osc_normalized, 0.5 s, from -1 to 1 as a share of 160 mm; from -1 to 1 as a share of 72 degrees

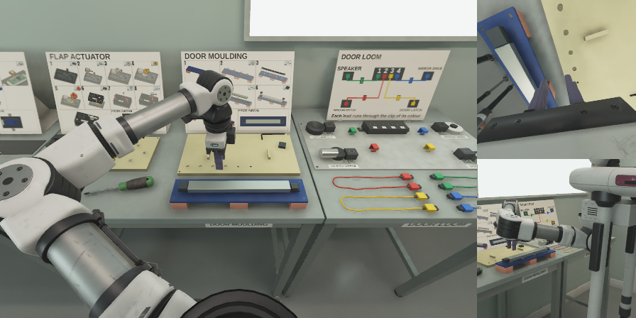R 698 56 71, -1 0 -100, 100 -8 -1, 33. Base. Head 0 44. Camera 252 0 509, 72 0 -69, 0 -100 0

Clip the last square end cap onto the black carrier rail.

[0.419, -0.601, 0.001, 0.003, -0.001, -0.069, 0.40, 0.000, 0.000, 0.000, 0.000, 0.000]
